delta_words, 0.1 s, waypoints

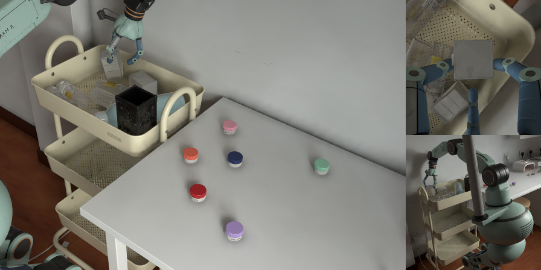R -226 758 1347, -34 94 0, 48 18 86, 64, tips 0 -40 146, 35 21 146, -33 19 146. Base. Camera 821, 4 62 78, 100 -6 0

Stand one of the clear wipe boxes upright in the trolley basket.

R down 1 near 1 tipaway 0 close 2t500501499i499499500m500500500 B499500500
